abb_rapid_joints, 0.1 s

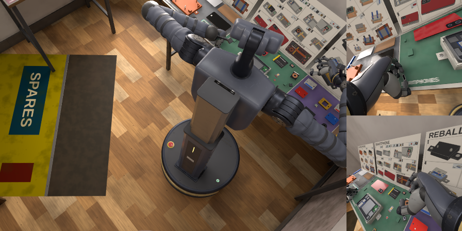R joints 15 67 -15 115 99 -46 32, 486 -219 958, -8 79 -61, 99 11 0, 26, tips 16 18 106, 16 76 108, 6 44 75, -10 40 66, -21 39 59. L joints 53 73 -85 134 22 -62 89, 415 246 799, 2 -14 -99, -99 -14 0, 15, tips 17 -26 106, 17 -68 108, 6 -44 74, -10 -40 66, -21 -39 60. Torso joints 642. Base. Camera -596 -141 2164, 33 22 -92, 62 -79 4
T_ROB_R: MoveAbsJ [14.8,66.6,-14.8,115.1,98.6,-45.5,32.1], vmax, fine, tool0;
T_ROB_R: g_MoveTo 26.5;
T_ROB_R: Set_thumb [16.4,18.3,106.4];
T_ROB_R: Set_index [16.2,75.7,107.7];
T_ROB_R: Set_middle [5.7,44.0,74.5];
T_ROB_R: Set_ring [-10.1,39.8,66.2];
T_ROB_R: Set_little [-21.1,39.4,59.2];
T_ROB_L: MoveAbsJ [52.6,73.3,-85.1,134.5,22.4,-61.9,89.0], vmax, fine, tool0;
T_ROB_L: g_MoveTo 14.8;
T_ROB_L: Set_thumb [16.8,-25.8,106.5];
T_ROB_L: Set_index [17.1,-67.7,108.2];
T_ROB_L: Set_middle [6.3,-43.6,74.0];
T_ROB_L: Set_ring [-9.6,-40.0,65.8];
T_ROB_L: Set_little [-21.5,-39.5,59.6];
Set_torso [642.2];
Set_base [0.0,0.0,0.0];

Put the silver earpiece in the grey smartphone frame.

T_ROB_R: g_MoveTo 26.6;
T_ROB_R: Set_ring [-10.2,39.9,65.9];
T_ROB_R: Set_little [-20.7,39.4,59.2];
T_ROB_L: MoveAbsJ [52.6,73.3,-85.1,134.5,22.5,-61.9,89.0], vmax, fine, tool0;
T_ROB_L: g_MoveTo 12.8;
T_ROB_L: Set_thumb [17.3,-28.8,106.5];
T_ROB_L: Set_index [17.6,-64.6,108.2];
T_ROB_L: Set_middle [6.3,-43.2,73.7];
T_ROB_L: Set_ring [-9.6,-39.9,65.7];
T_ROB_L: Set_little [-21.3,-39.5,59.7];
